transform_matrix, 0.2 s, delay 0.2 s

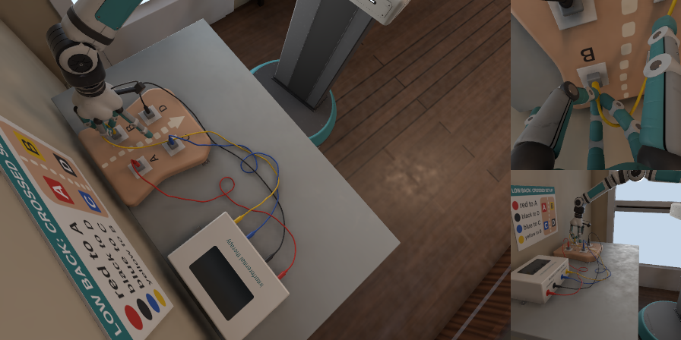R 795 -180 102, 19 3 -98, 96 20 19, 3, tips 0 -7 143, 100 -32 140, 7 10 146, -5 9 146, -89 -29 145. Base. Camera 835 265 804, -29 -10 -95, -64 76 11
matrix: -0.204 0.961 0.186 0.795 0.979 0.202 0.028 -0.180 -0.010 0.188 -0.982 0.102; gripper: 0.003; thumb: 0.000 -0.007 0.143; index: 0.100 -0.032 0.140; middle: 0.007 0.010 0.146; ring: -0.005 0.009 0.146; little: -0.089 -0.029 0.145
base: 0.000 0.000 0.000

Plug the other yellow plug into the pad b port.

matrix: -0.204 0.963 0.176 0.796 0.979 0.202 0.031 -0.180 -0.006 0.179 -0.984 0.103; gripper: 0.032; thumb: 0.000 -0.026 0.146; index: 0.107 -0.034 0.135; middle: 0.018 0.025 0.147; ring: -0.017 0.024 0.147; little: -0.106 -0.035 0.135
